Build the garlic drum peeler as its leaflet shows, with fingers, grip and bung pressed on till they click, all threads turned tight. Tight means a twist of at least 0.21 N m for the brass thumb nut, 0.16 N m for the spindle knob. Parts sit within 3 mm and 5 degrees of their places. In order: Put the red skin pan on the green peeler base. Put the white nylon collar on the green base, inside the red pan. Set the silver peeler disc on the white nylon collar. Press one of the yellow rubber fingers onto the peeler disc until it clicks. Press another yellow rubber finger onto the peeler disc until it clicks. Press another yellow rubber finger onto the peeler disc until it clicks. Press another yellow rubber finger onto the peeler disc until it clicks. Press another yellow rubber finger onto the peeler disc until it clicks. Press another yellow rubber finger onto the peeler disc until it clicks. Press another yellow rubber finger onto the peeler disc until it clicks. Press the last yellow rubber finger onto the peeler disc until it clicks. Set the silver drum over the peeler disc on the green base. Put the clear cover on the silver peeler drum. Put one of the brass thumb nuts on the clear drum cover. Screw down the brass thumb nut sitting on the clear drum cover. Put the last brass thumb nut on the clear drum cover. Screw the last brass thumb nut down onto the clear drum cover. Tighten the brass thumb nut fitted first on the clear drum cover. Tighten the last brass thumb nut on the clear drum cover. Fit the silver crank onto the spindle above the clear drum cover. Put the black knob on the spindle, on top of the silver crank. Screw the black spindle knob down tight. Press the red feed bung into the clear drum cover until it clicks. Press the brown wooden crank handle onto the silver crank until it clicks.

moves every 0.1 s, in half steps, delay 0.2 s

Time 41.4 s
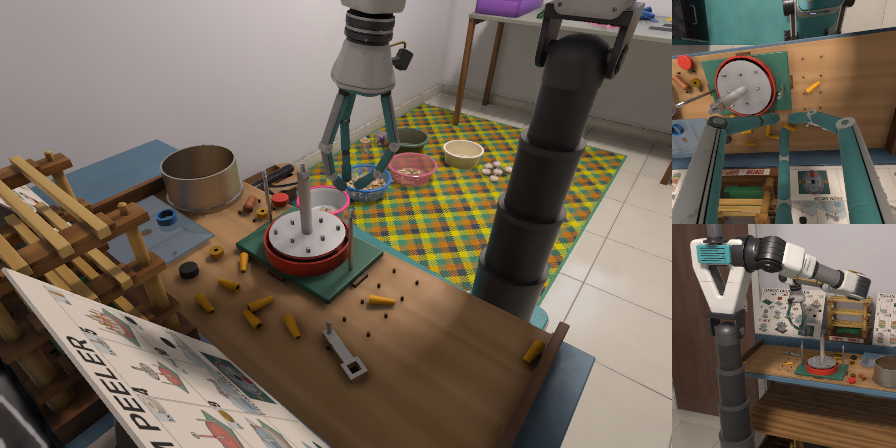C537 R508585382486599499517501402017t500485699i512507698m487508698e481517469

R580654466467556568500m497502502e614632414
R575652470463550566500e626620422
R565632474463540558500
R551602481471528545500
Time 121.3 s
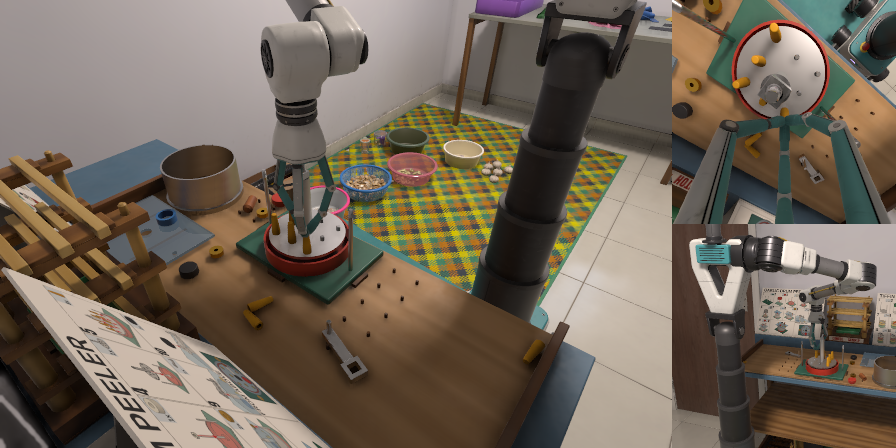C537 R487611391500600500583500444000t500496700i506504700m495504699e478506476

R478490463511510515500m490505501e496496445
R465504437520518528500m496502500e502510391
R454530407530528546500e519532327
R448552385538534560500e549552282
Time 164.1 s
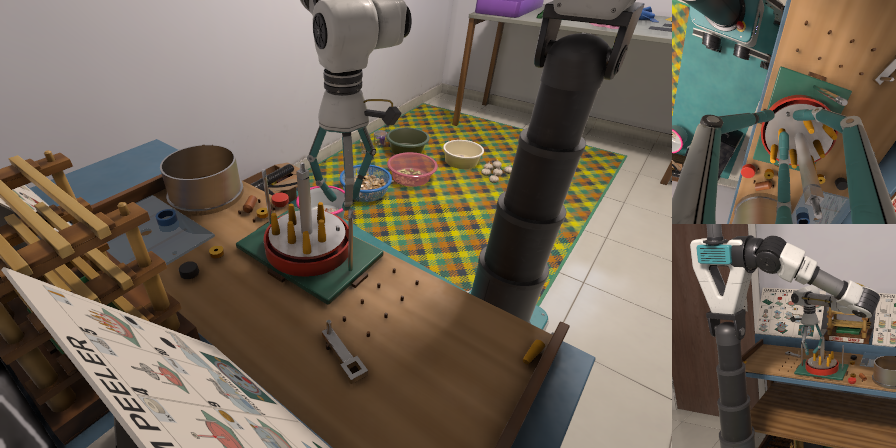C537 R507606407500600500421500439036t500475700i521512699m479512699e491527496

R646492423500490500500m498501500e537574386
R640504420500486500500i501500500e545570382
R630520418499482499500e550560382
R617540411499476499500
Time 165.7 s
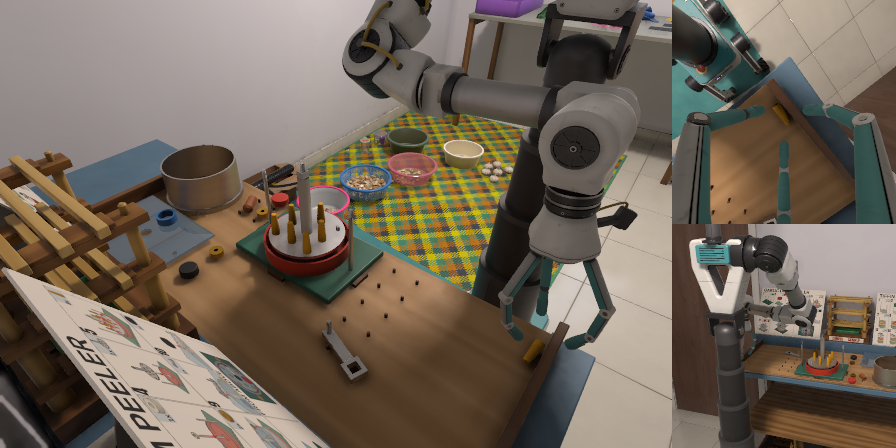C537 R576623343509599491468494405062t500463700i532519699m468519699e521553428

hold
hold
hold
hold
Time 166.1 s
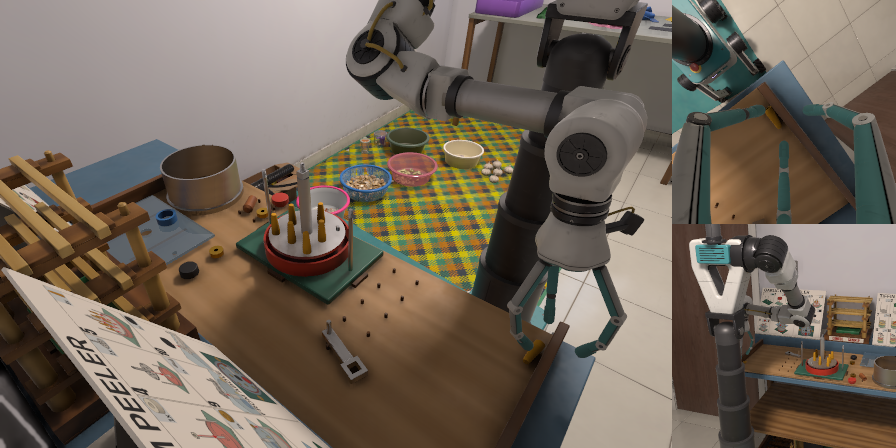C537 R578623341510599489471493405062t500463700i532519699m468519699e522553427

hold
R501504501
hold
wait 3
R503508500
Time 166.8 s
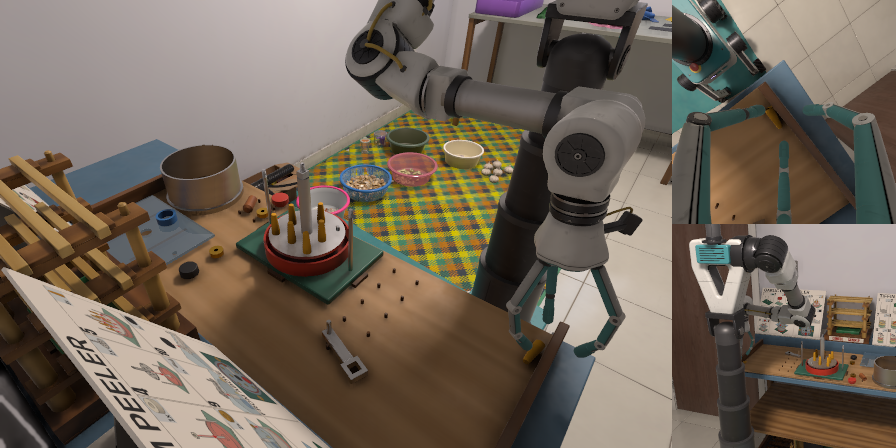C537 R577624341510599489471493405062t500463700i532519699m468519699e522553427

R501516499501502501500
R503532497
R503544497
R503552497
R503548497500502500500
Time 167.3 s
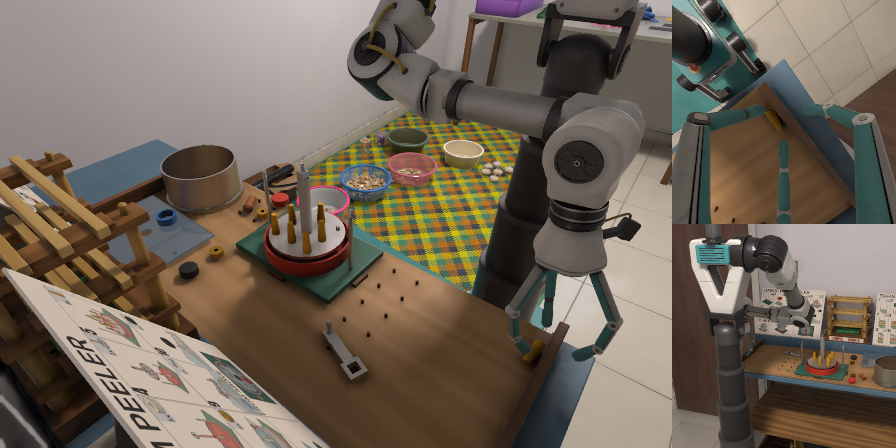C537 R577627341510599490470493405062t500463700i532519699m468519699e523553427

R504538499
R503526500t500503500i498499500m502499500
Rt500509500i493496500m507496500
R503508500t500502500i498499500m502499500
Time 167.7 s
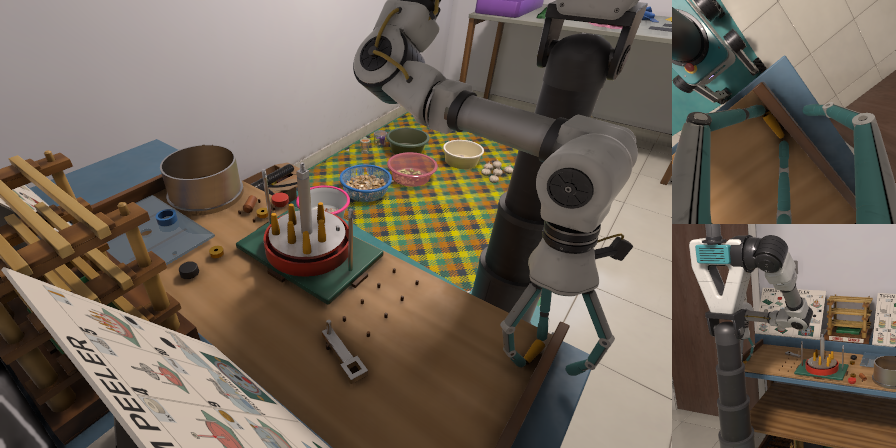C537 R578634341510599490469493405062t500463700i532519699m468519699e525555427

Rt500506498i492495498m508495498
R503504500t500505500i497498500m503498500
Rt500499500i497498500m499500500
Rt500501500m501498500
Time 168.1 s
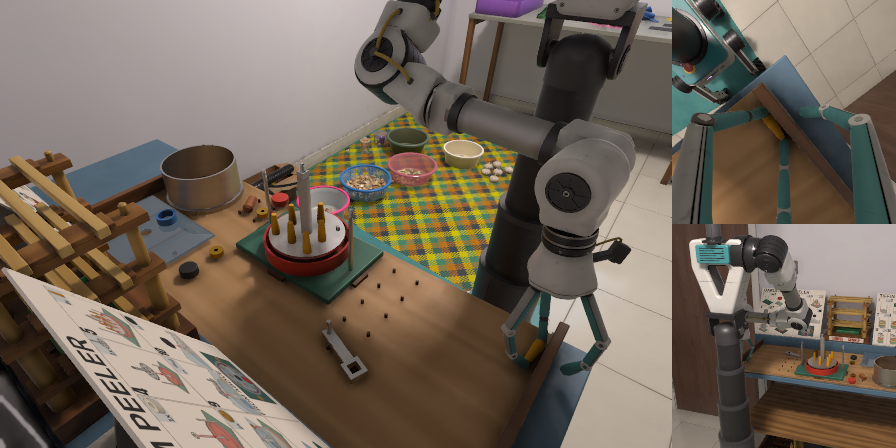C537 R578635341510599490469493405047t500469699i525514698m474516699e526555427

Rt500505498i494497498m508495498
Rt500510498i489494497m513492497
Rt500510498i489494497m514491497
Rt500511498i492495498m512489497
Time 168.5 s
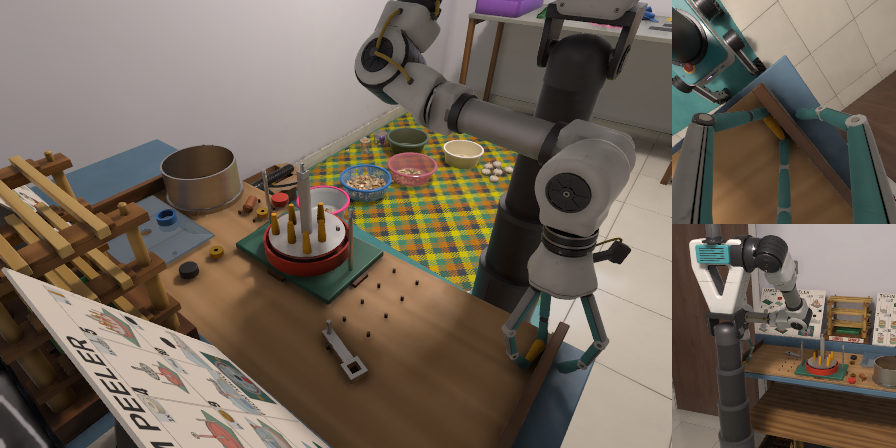C537 R578635341510599490469493405042t500470699i521512698m475516699e526555427

Rt500511498m509487497
Rm507486497
R501500501m508485497
R501496501
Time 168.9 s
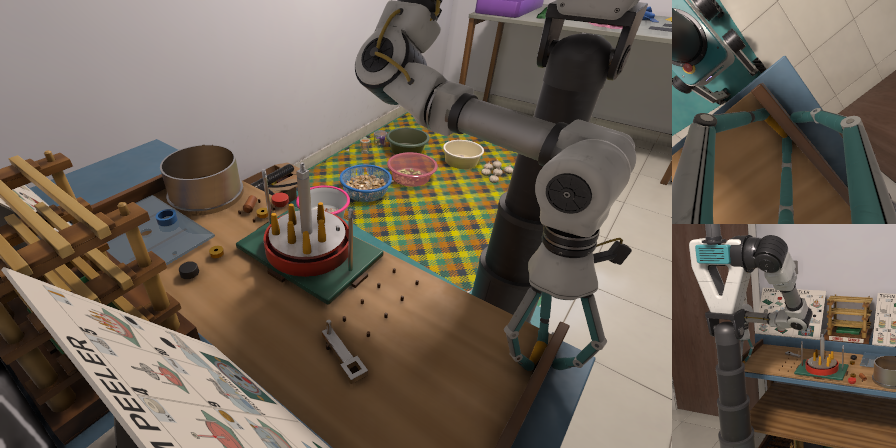C537 R578635341510599490469493405035t500472699i515509697m479517699e526555427

R500488503
R498478504i495498499m509485496
R489468515500506500500
R480458532501512501500e466492525
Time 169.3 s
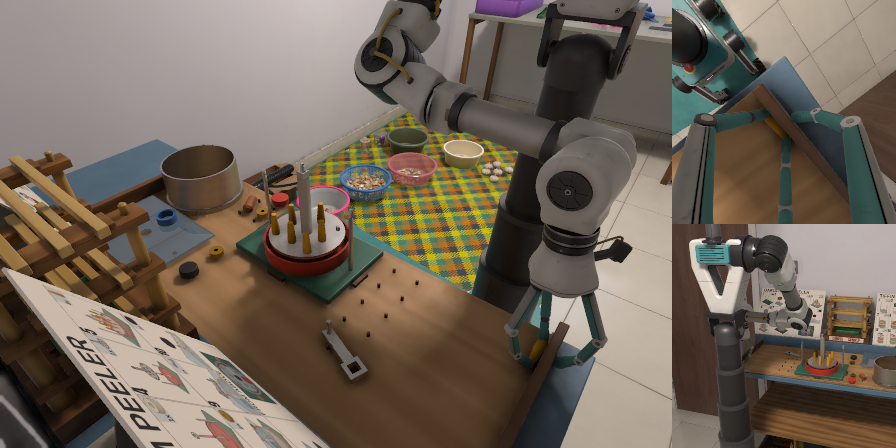C537 R578634341510599490469493405036t500473699i515509697m478516699e526555427

R459462550501524501500e455494549
R433474566501534501500i487494495m509486496
R414500572501542501500
R413524562499542501500i496497499m509485496
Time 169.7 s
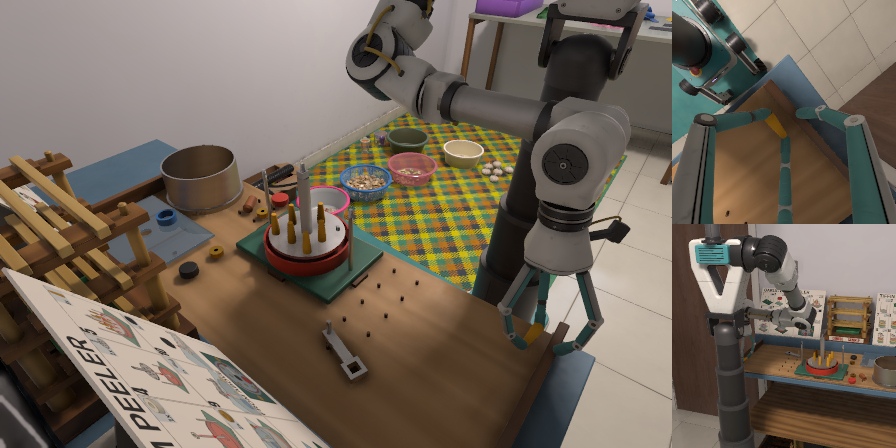C537 R574628346509599489462493408040t500472699i521512699m477516699e522555431

R428540546500536500500
R452542527500524500500
R474534513500514500500
R491524505
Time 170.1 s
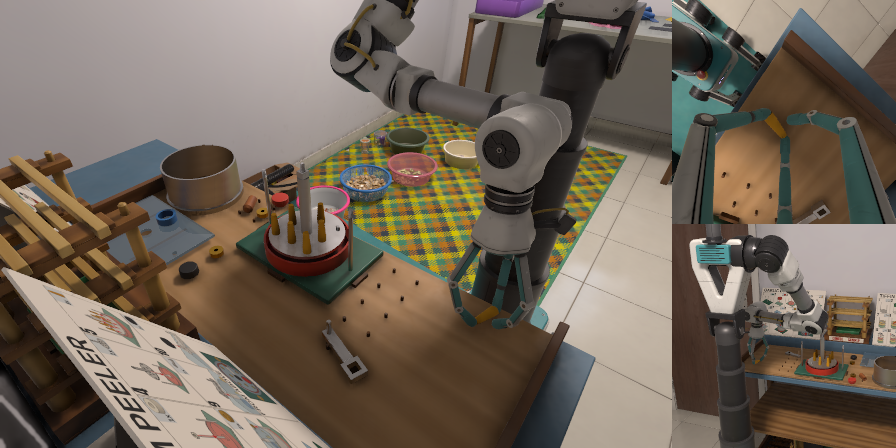C537 R560631356506599487442493419031t500472699i510506695m477515699e516556445

R499516501t500509498i501501500m508486496
hold
hold
hold
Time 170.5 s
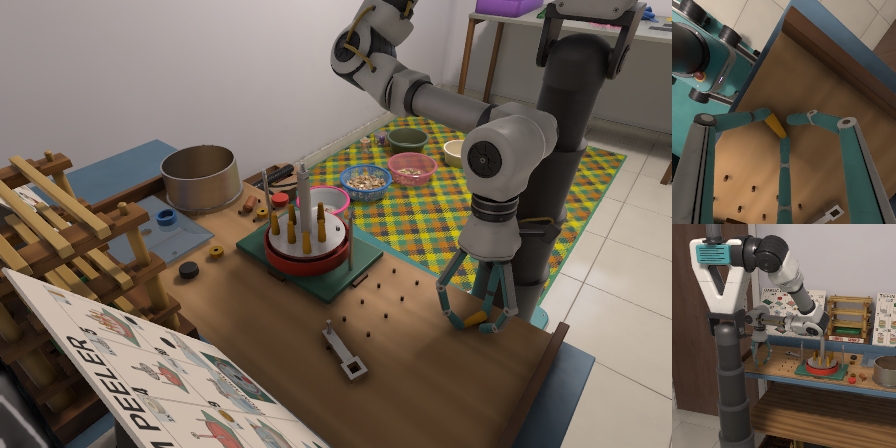C537 R557635357505599487439493421032t500472699i510506696m476515699e516557448

Rt500510498i500499500m510486496
hold
Rt500507499m508490497
Rt500502499i500501500m503496499
Rt500499500m499500500
Rt500499500i501501500m499500500
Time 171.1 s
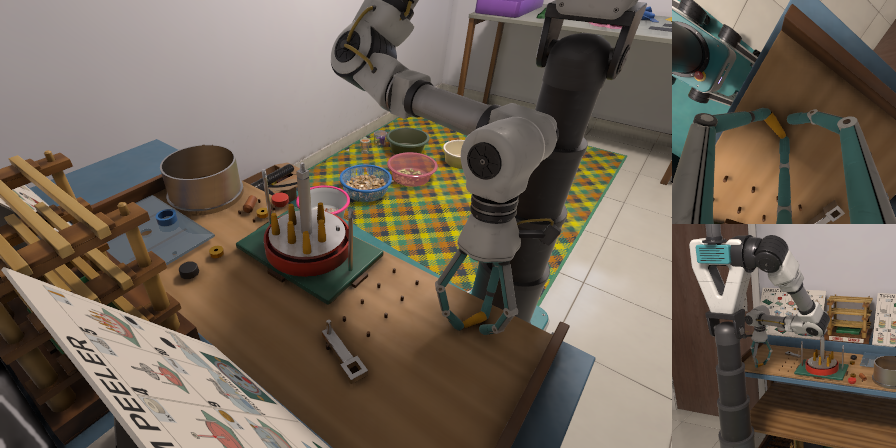C537 R557635357505599487439493421033t500472699i511506696m476515699e516557448

Rt500499500i502501500m498501500
Rt500498500i503502500m498501500
Rt500495500i508505501m495502500
Rt500489500i517510503m490504500
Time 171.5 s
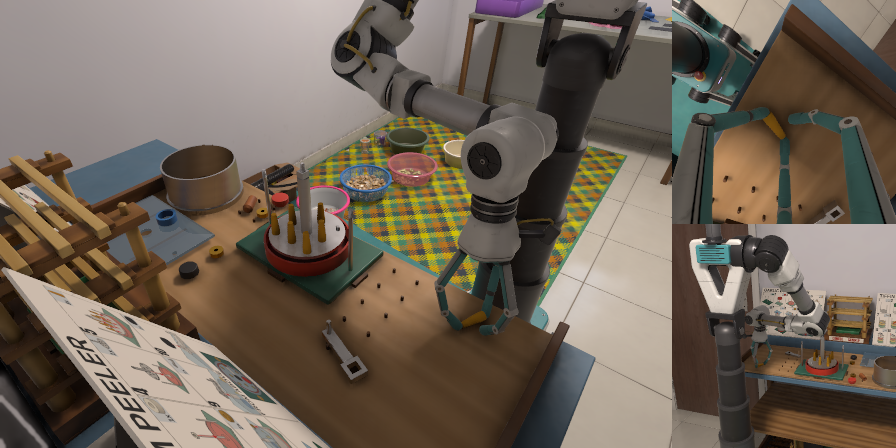C537 R557635357505599487439493421038t500469699i512507696m474517699e516557448

Rt500493500i517509503m490505500
Rt500498500i512506502m491504500
hold
R503500500
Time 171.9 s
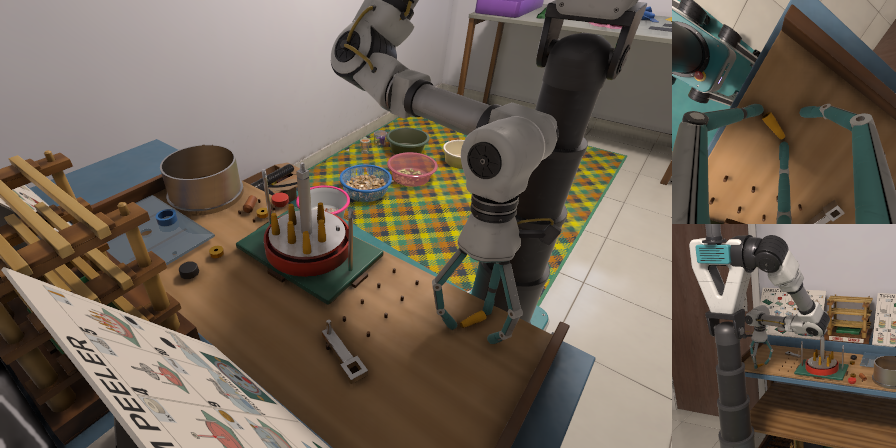C537 R557635357505599487439493421064t500460699i530517699m465520699e516557448

R503496500i501501500
R503490500
R501480499m503499500
R500474500506504495500t500505500i495497500m505498500
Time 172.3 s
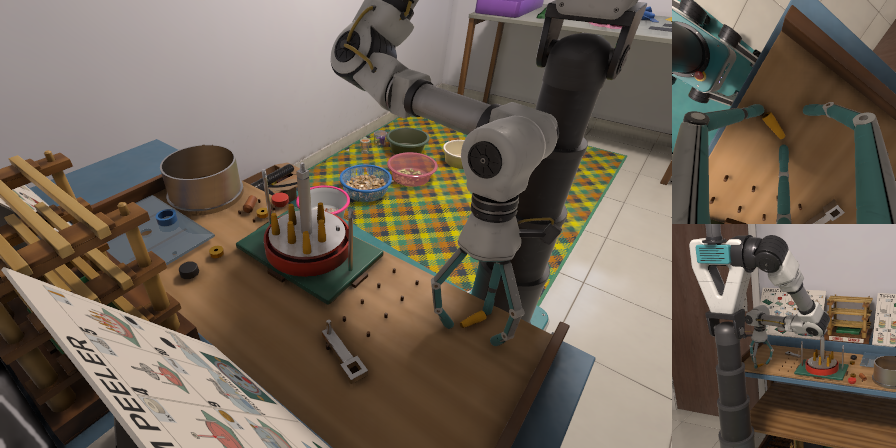C537 R557634357505599487439493421068t500461699i533519699m461522699e516557448

R499472499516506485500t500511500i491494500m509495500e483482478
R495474497530512473500t500511500i490494500m510494500e482478462
R492480497543516461500t500511500i490494500m510494500e487474444
R492482497554520452500t500511500i490495500m510494500
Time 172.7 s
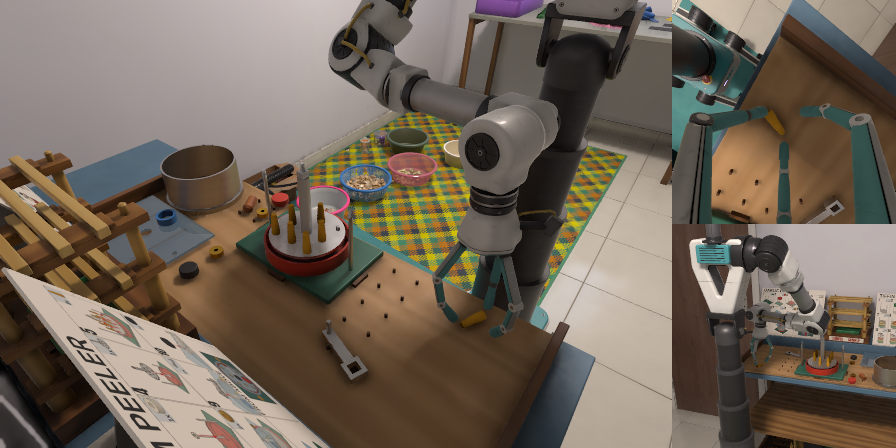C537 R557630357509599492437499422052t500469699i526515699m468518699e515556447

R490486498561522448500t500504500i496498500m510494500
R493486498564522448500t500504500i497498500m508495500
R493488498562520452500t500503499i496497499m503498499
R497490500553516460500t500501500i499499500m501500500
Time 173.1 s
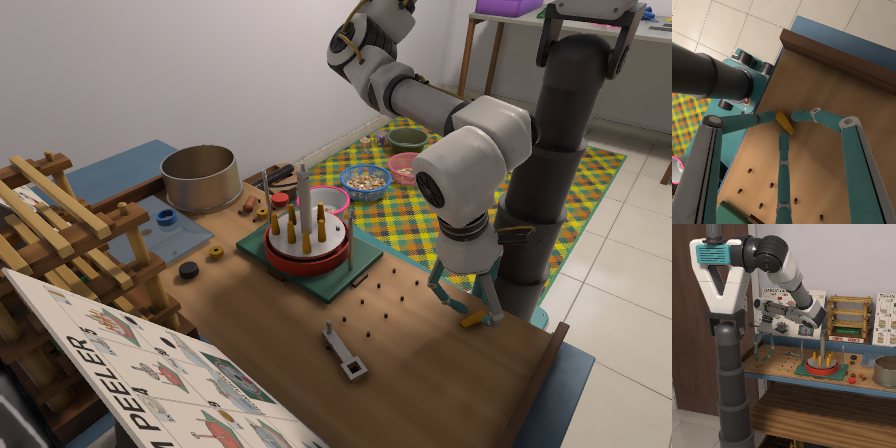C537 R557627358535592518434538435028t500480699i517510699m481511699e514552437

R500492500540510472500t500501500i498499500m503499500
R501496501525506483500t500505499i494497498m508495498
Rt500499500i500501500m500499500
Rt500499501i503502501m498501501
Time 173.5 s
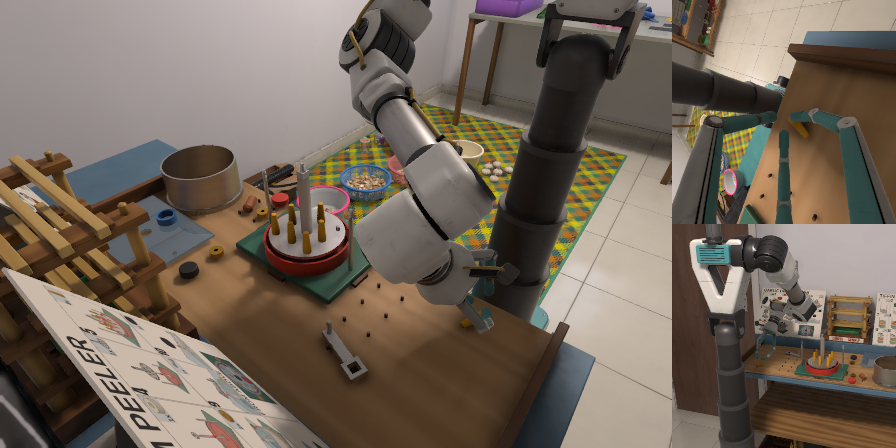C537 R557624360556574538441568456020t500483699i514508699m485509699e519548422

hold
R501502501501500501500
hold
hold
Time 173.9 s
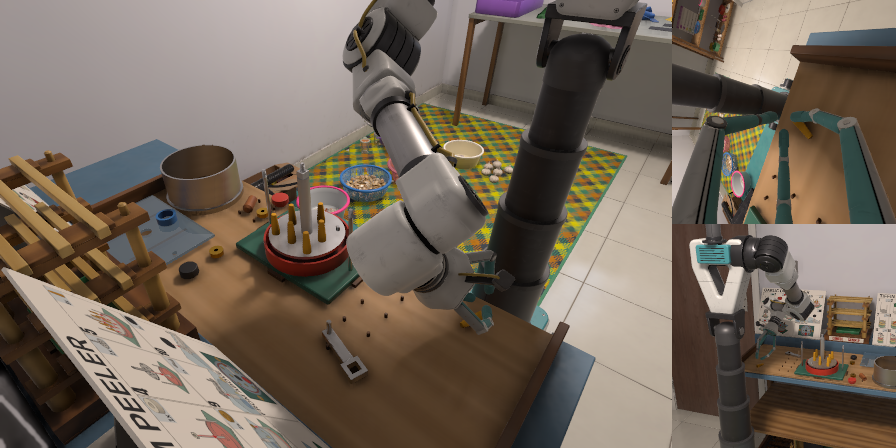C537 R557624360558571540442571459021t500483699i515509699m485508699e521547419

R496502498500504500500
R489502497500510500500
R482502495500518500500
R476502494500522500500
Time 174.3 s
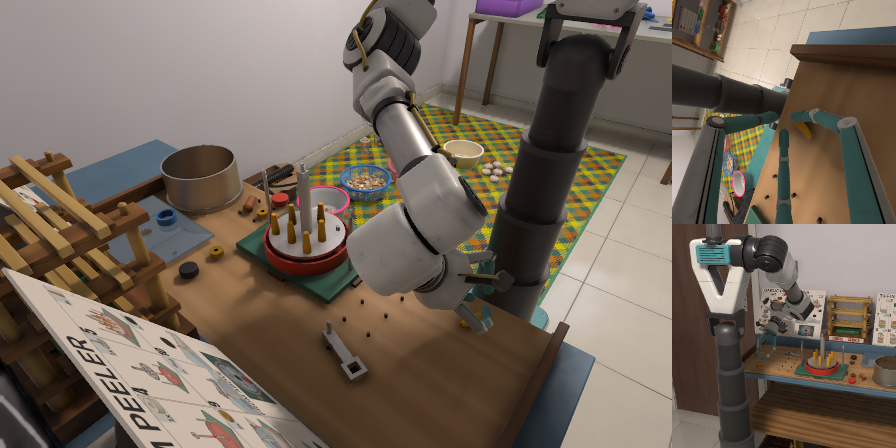C537 R557624360558571540442571460021t500483699i515509699m485508699e521547419

R478502496500522500500
R480502496500518500500
R489502497500512500500
hold
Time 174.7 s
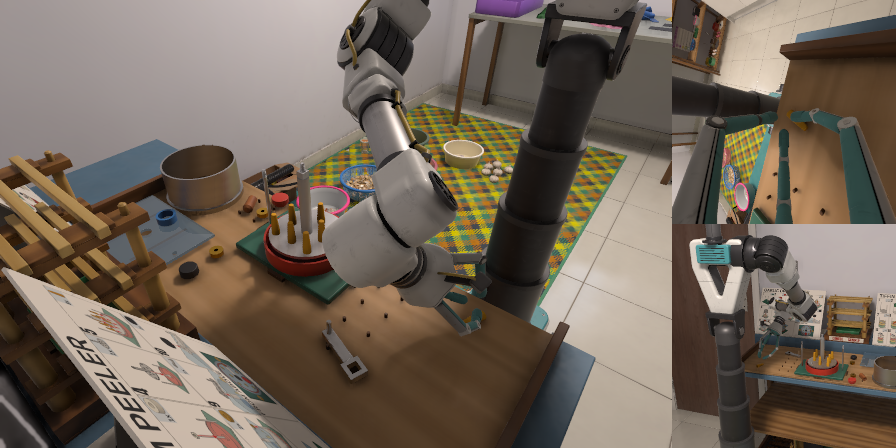C537 R553624359562571533437571467021t500483699i515509699m485508699e519548422

hold
hold
R504508502
R508516503500502500500
R515532505
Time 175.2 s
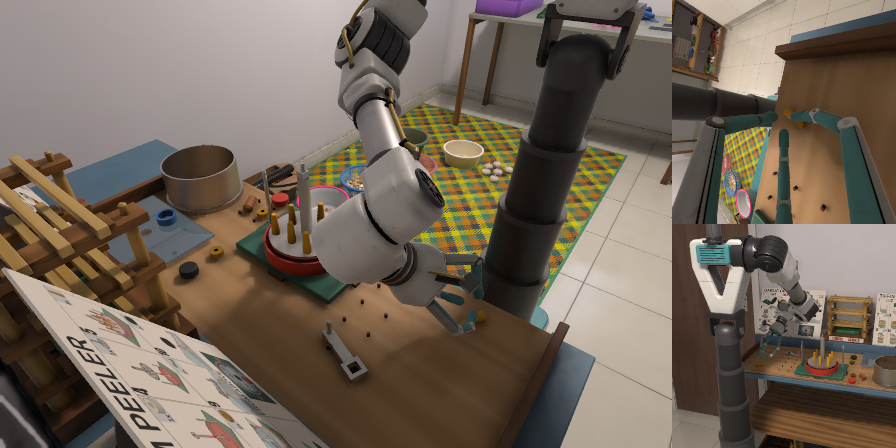C537 R552624358564571531436571470021t500483699i515509699m485508699e518548424

R521542508499504501500
R522548510
R518546508
R514536506
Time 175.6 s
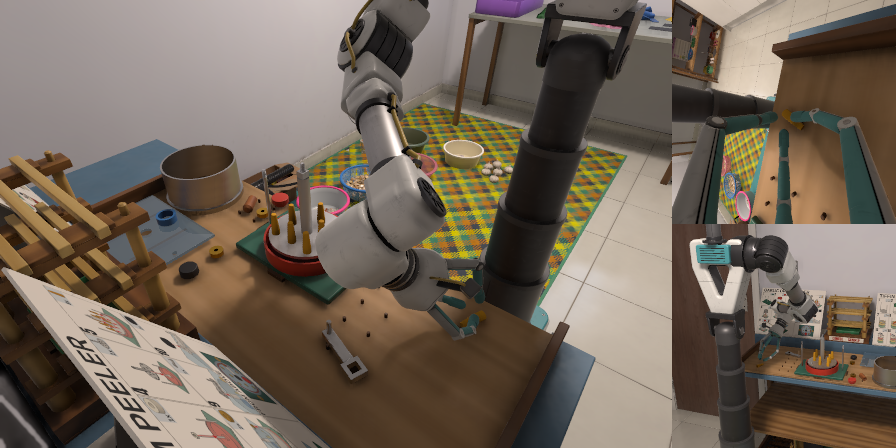C537 R554628359564570530436571470021t500483699i515509699m485508699e519549424

R510526505500500500500t500503500i498499500m502499500
R507514502t500505500i496498500m504498500
R503508500t500505500i496498500m504498500
R503506500t500501500i499500500m501500500
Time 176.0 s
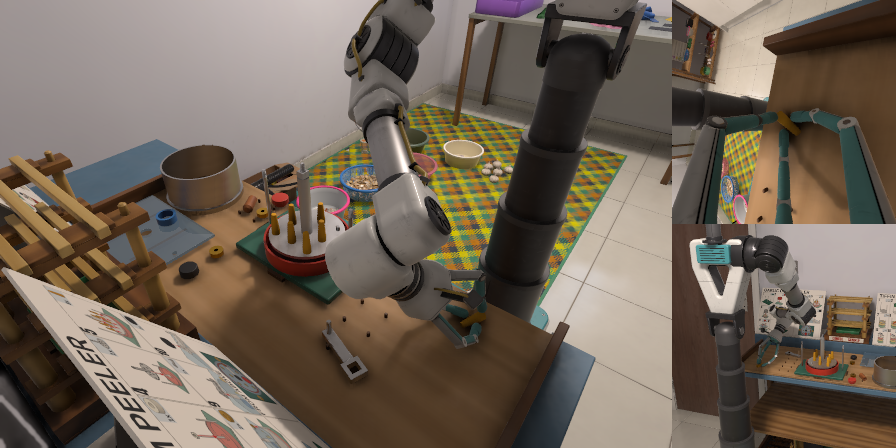C537 R556634360564571529436571470020t500484699i515509699m486508699e522551424

R503506500t500504498i495498498m506498498
Rt500508497i490495496m511495496
Rt500510496i487494495m514494495
hold
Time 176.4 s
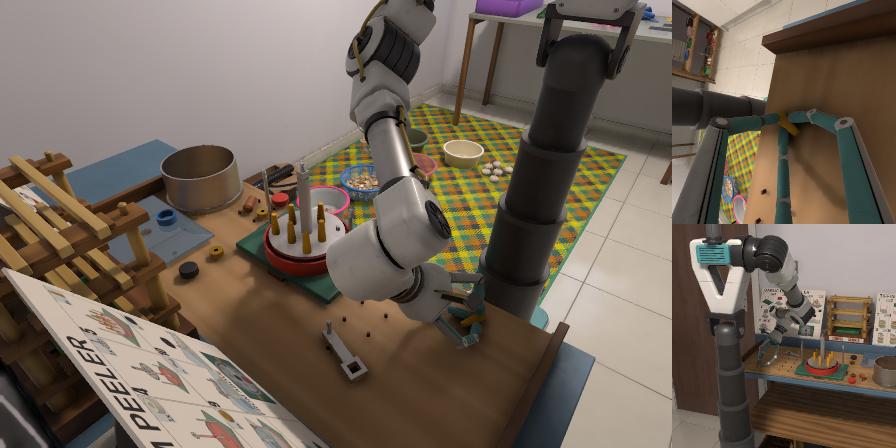C537 R556635360564571529436571470014t500487699i512506699m488506699e522551424

Rm512495495
Ri488496496
Rt500507498
hold
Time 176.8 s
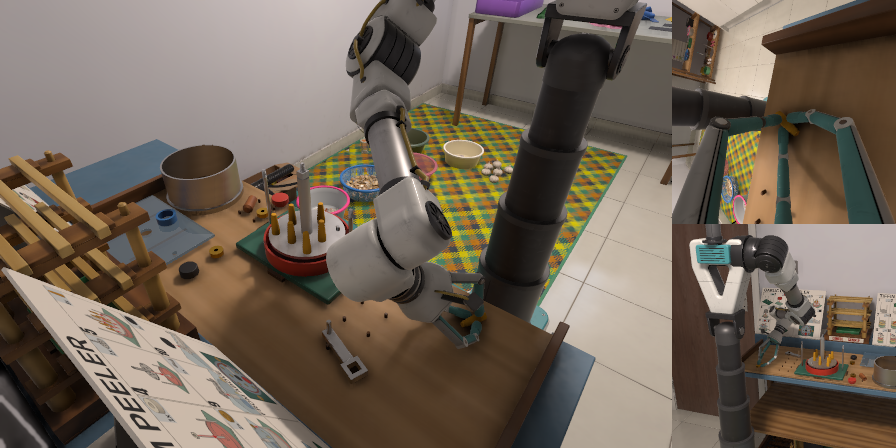C537 R556635360564571529436571470010t500490698i511505698m489505699e522551424

hold
R503500500
R501492501
R501478504498500504500
R501460507497500508500
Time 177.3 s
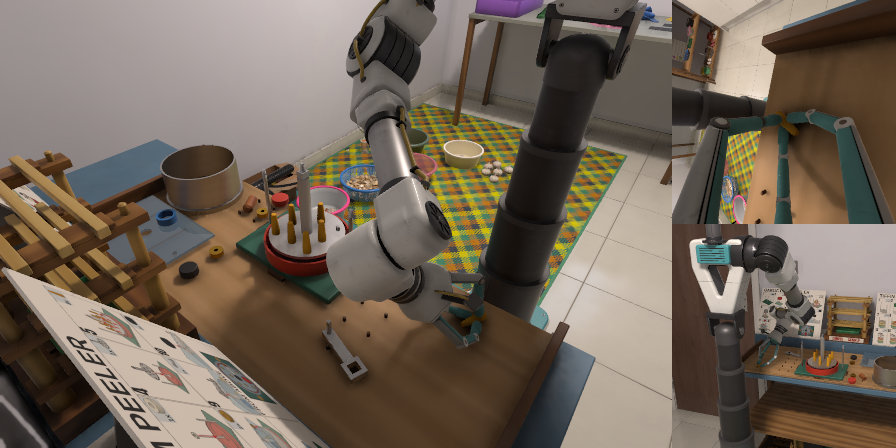C537 R556635360564571529436571470010t500490698i511505698m489505698e522551424

R498438518494502524500t500504499i487496495m513495495e449496562
R493422534491504538500m514496495
R480414556487506557500i486496495
R466418576482508570500
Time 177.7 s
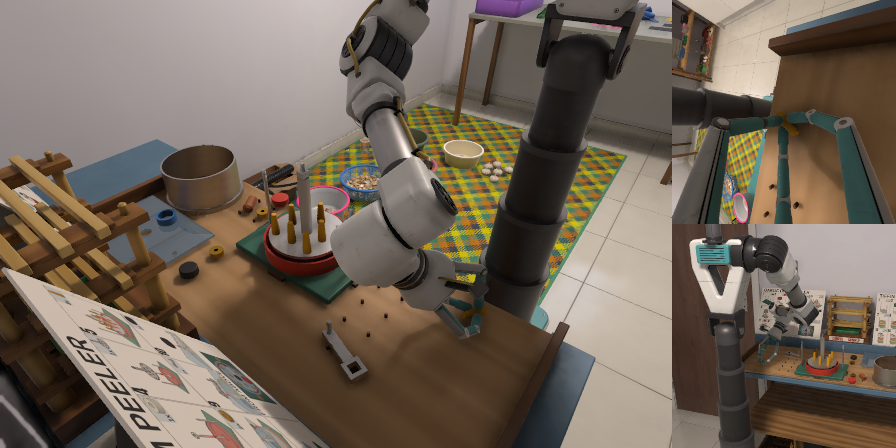C537 R556630361561574528432567469008t500492697i511505698m489505698e518551429

R443436592479508578500
R422458602476510581500t500503499
R405478607476510581500i486497495
R396490609475510579500m514496495
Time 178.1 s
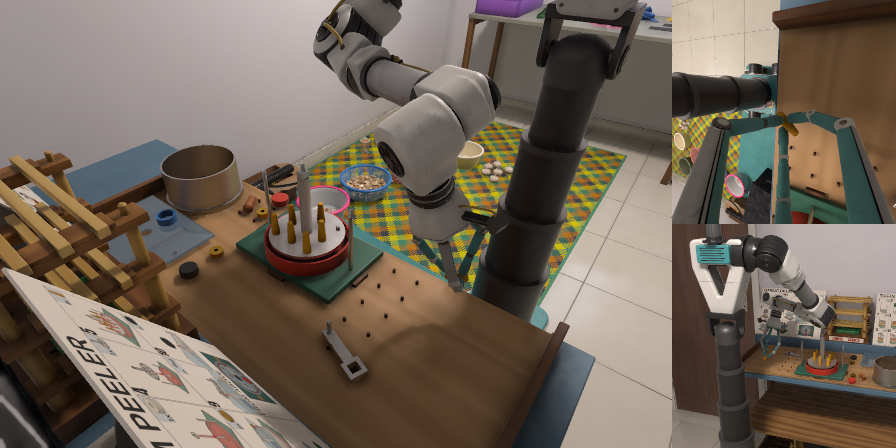C537 R548618371530593518412535468008t500492697i511505698m490505699e507550447

R392496610473510581500
R391500609472510579500m515496495e481474625
R395502605472510576500e487470620
R401502597473508572500i485496495e493470609
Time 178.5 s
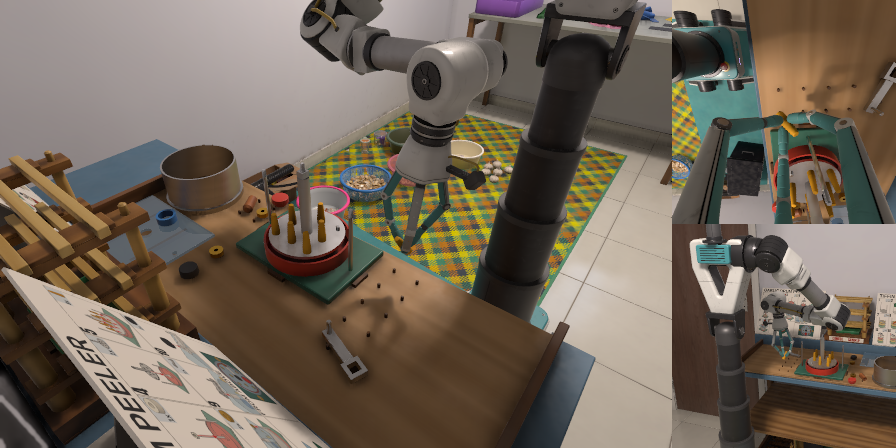C537 R528615388486599504405488472008t500492697i511506698m490505699e501547468

R421502579477506558500e498474588
R445502558483502544500t500502499e500480562
R470500532489500526500m516497494
R486502515t500502500
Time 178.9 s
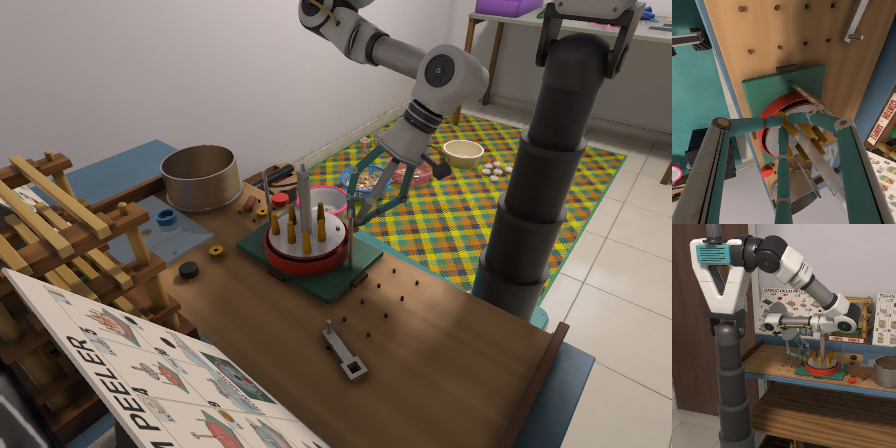C537 R509615404449585491417448482008t500492697i511506698m489505699e500543486

R496502504498500507500
Ri485497495m515497495
hold
Rm515497494
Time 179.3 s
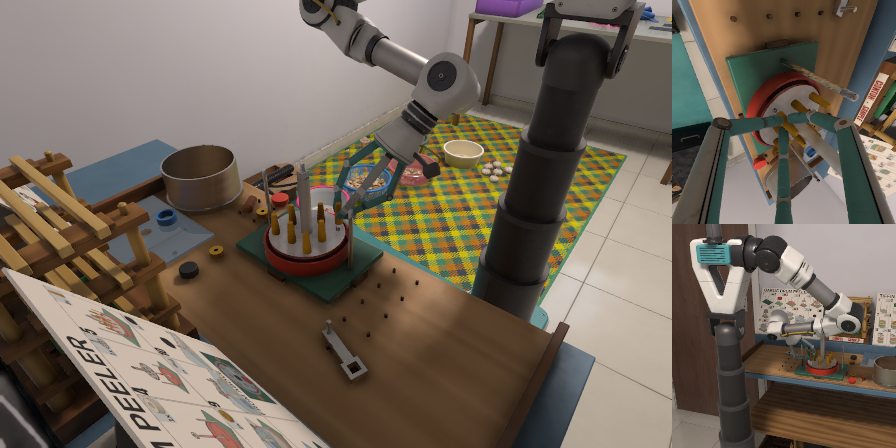C537 R504614407439578487423438484009t500492698i511506698m490505699e500542491

R503502500m516497494
R503504500501500499500t500501499
R503510500
R503516500503500497500t500501500
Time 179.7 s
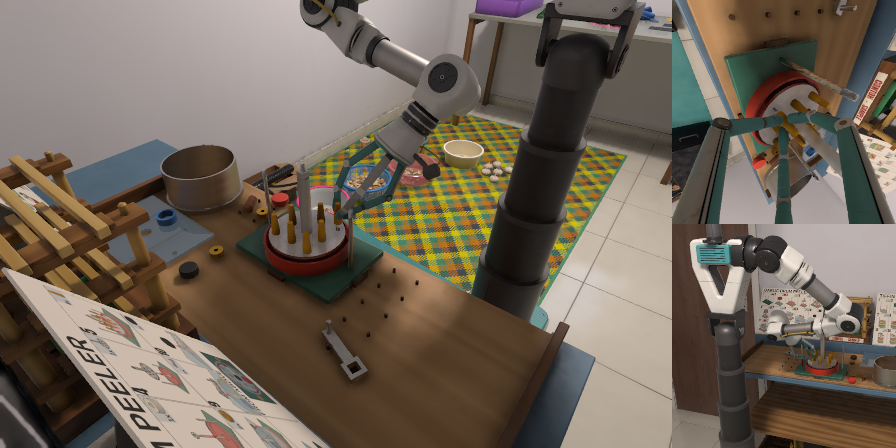C537 R503614407439578487424437485009t500492698i511506698m489506699e500542490

R503520500
R503518500
R503514500
Rt500501500
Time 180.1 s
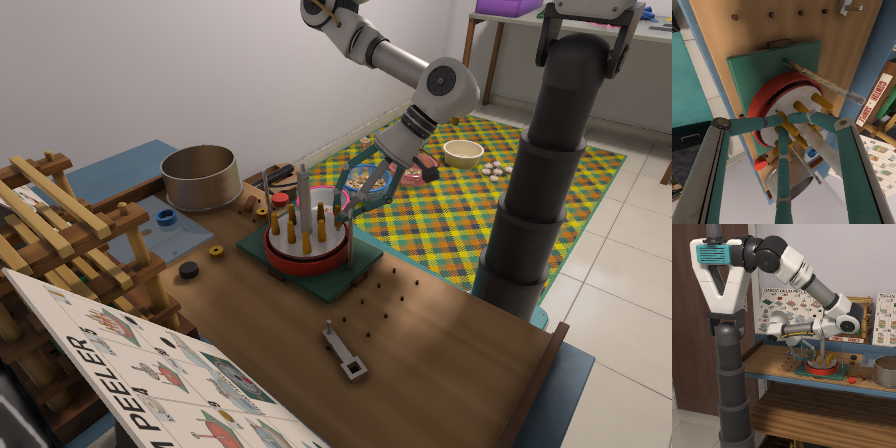C537 R504616408440579488423438484009t500492698i511506698m489506699e501542490

hold
R503502500
Rm516498494
Ri485498494
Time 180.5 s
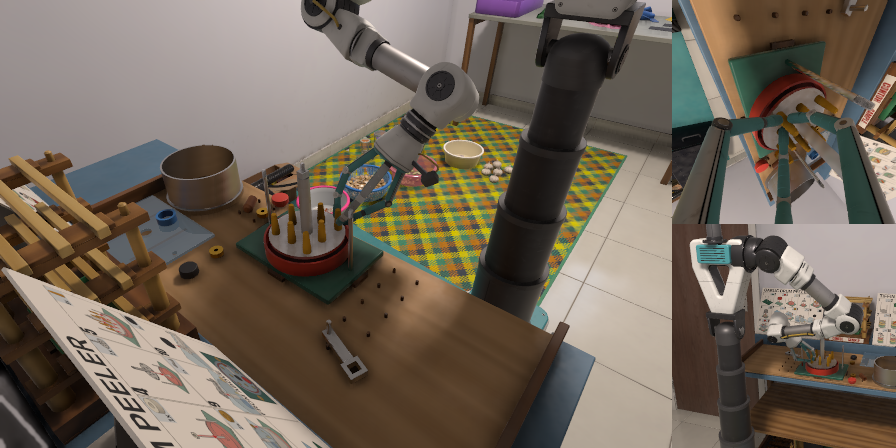C537 R504618408440579489423439484009t500491698i511506699m489506699e501543490

Ri488498496m513498496
Rt500500499i495499499m505499499
Rt500499500i500500501m499500500
Rt500498500i501500500
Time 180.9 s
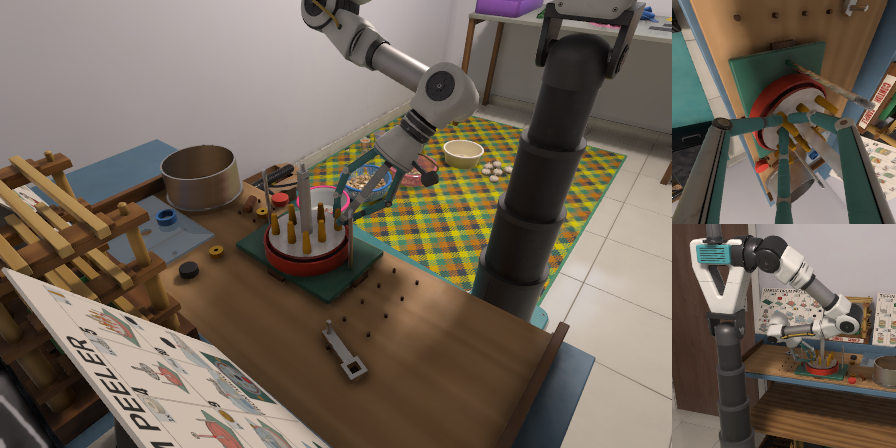C537 R504618408440579489423439484009t500492698i511506698m489506699e501543490

Rt500498500i501501499m499501499
Rt500497500i502501499m499501499
Rt500494501i504503500m496503500
Rt500493501m496503501
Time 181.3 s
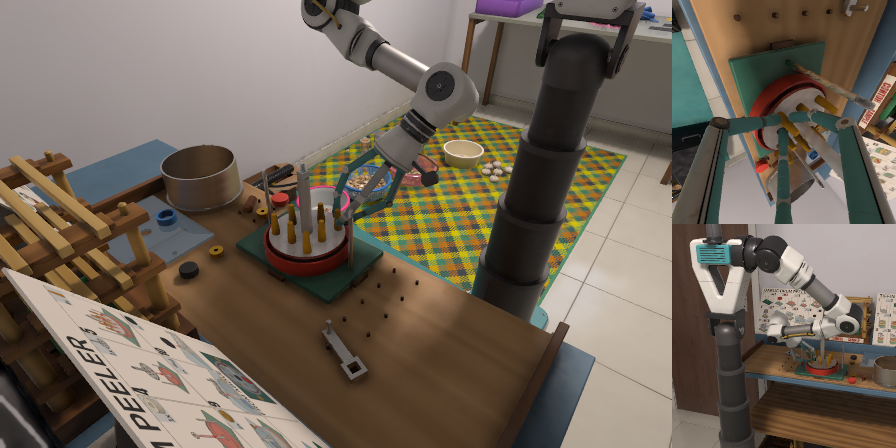C537 R504618408440579489423439484014t500489698i513507699m487506699e501543490

Rt500495501i501501501
Rt500497501
hold
R500498500502500496500i500501500
R497492500502500490500
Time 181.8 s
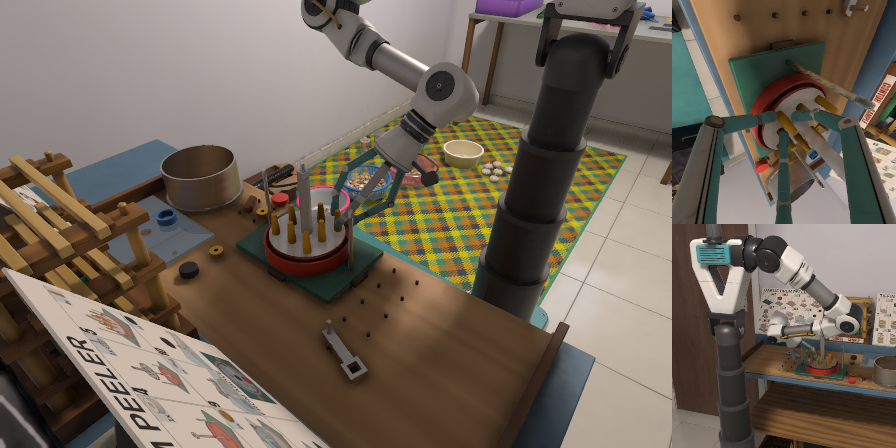C537 R504618408440579489423439484025t500481699i516509699m483509699e501543490

R487472498506502471500
R478454496510502448500
R473448494514500429500e432390535
R476456494516500419500
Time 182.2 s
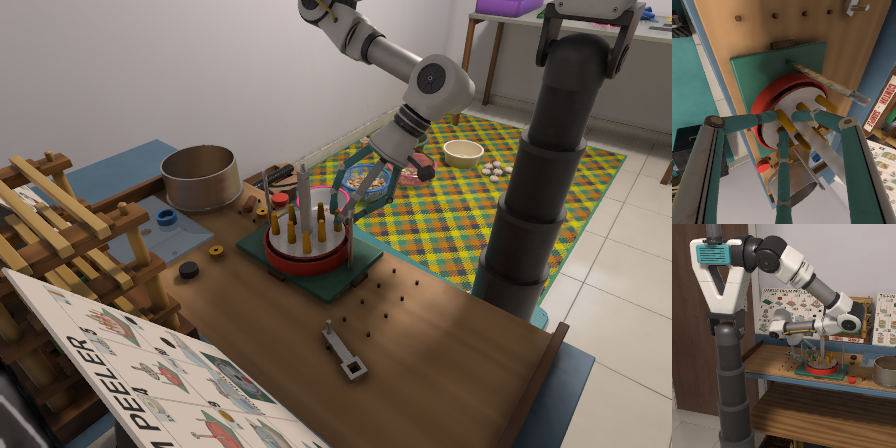C537 R503616408447584490417446483025t500481700i516510699m483509699e499541491

R485470495513500424500
R492480494510500437500
R499490496505500458500
R500496497504500478500
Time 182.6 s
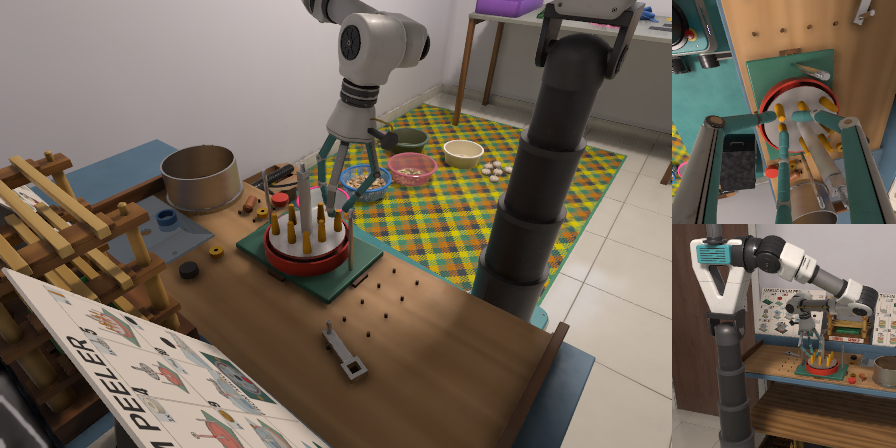C537 R501611407486599498403486480025t500481700i516510699m483509699e490525495

hold
hold
hold
hold
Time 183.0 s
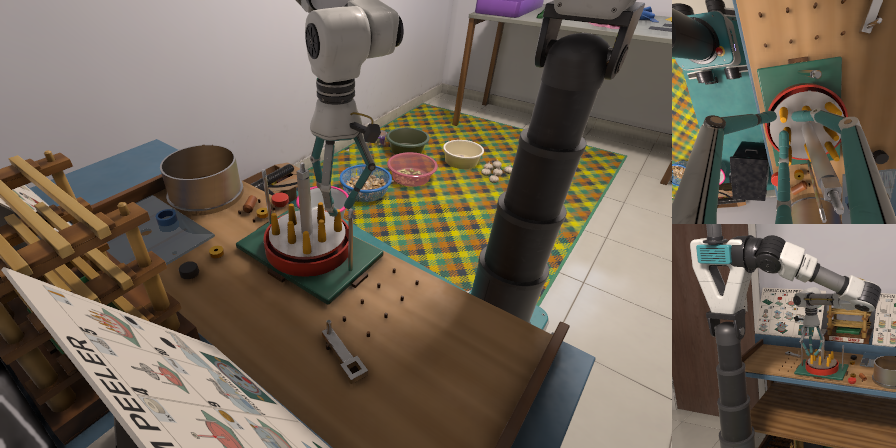C537 R501610407500600500402500480025t500481700i516510699m483509699e487521495

R504500502t500505500i496497500m504498500
hold
Rt500505500i496497500m504498500
Rt500505500i496497500m504498500
Rt500505500i496498500m504498500
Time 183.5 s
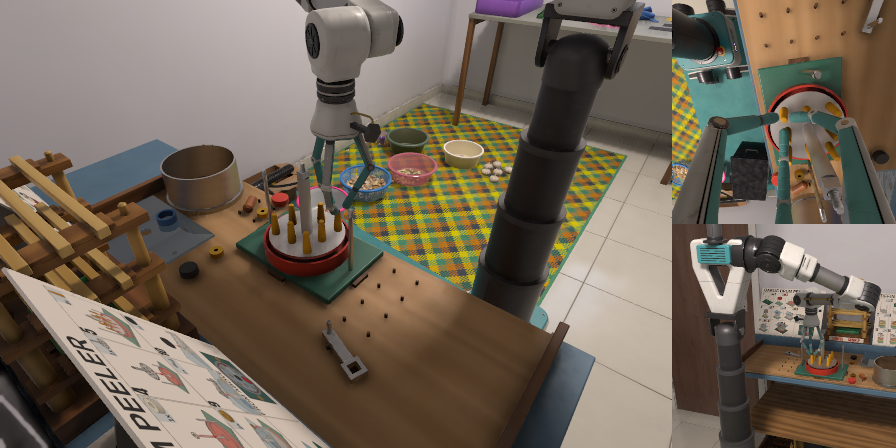C537 R502610407500600500402500480017t500486700i513507699m487508699e487521495

R503502500t500505500i496498500m504498500
R503504500t500505500i496498500m504498500
Rt500505500i496497500m504498500
R503508500t500504500i496497500m504498500
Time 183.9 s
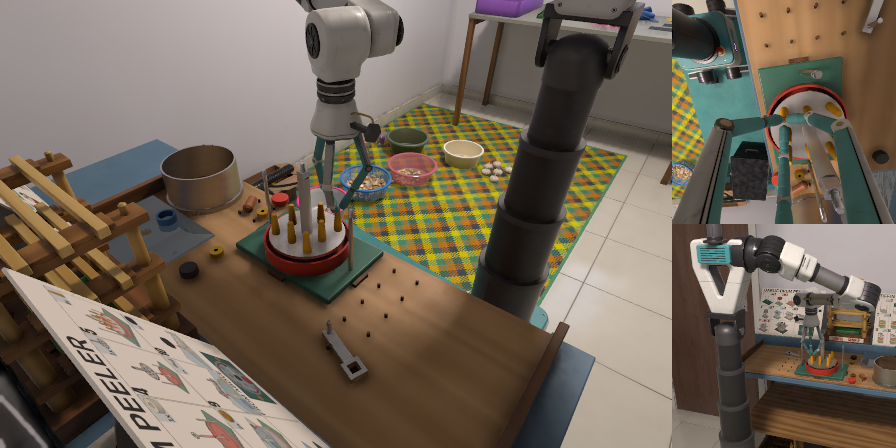C537 R502610407500600500402500480005t500492700i508505699m492505699e487521495

R503510500i496497500m504497500
R503514503t500503499i497498499m502498499
R503516503t500511496i488493494m511493495
R504518504i488493495m510494495
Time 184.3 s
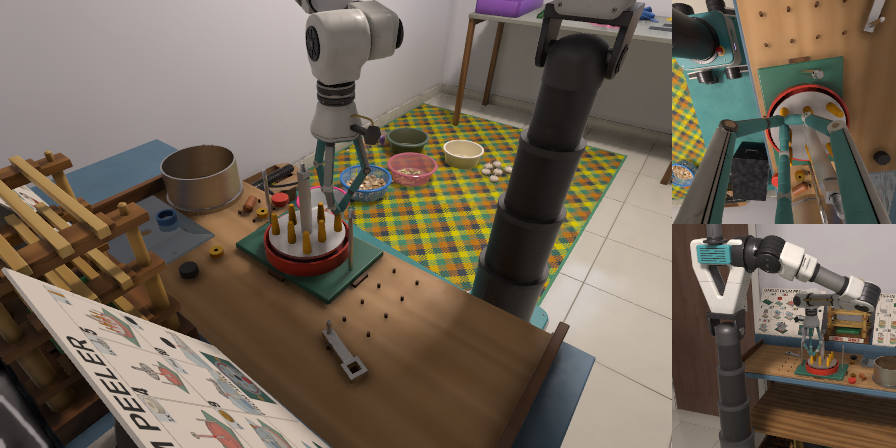C537 R502611407500600500402500480000t500495700i506503700m494504700e488521495

R504518504t500511496i487492495m512493495
R503518503t500512496i486491494m513492495
Rt500513495i484490493m514491494
Rt500514495i483490492m516490493
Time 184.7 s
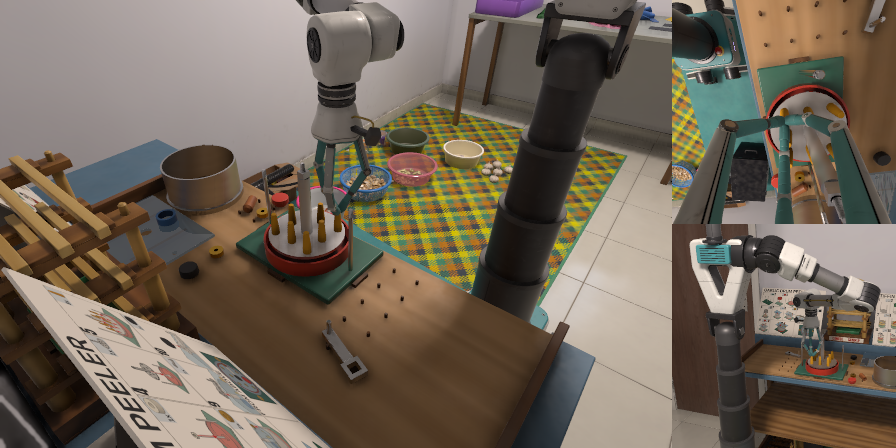C537 R502611407499600500402499480000t500496700i506504700m494504699e488521495

Rt500515494i482489491m517489492
Rt500516494i480488491m518489492
Rt500517493i479487490m520488491
R503514503t500514494i482489491m517489492
R503510503t500503497i493495495m507495496
R501500504t500491500i505502499m495502500
R501484507500498500500t500487501i509505501m490505501
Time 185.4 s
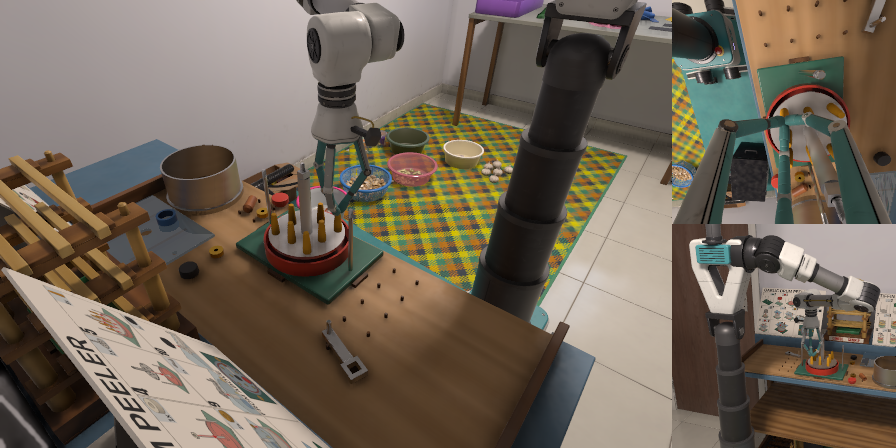C537 R502611407500600500402500480000t500496699i506504700m494504699e488521495

R498462518500490500500t500493502i505503502m494503502
R491440535500476500500t500494501i507504501m494504501
R478424560500460500500t500491500i508505500m492505500
R470412583500446500500t500486499i512508499m488507499
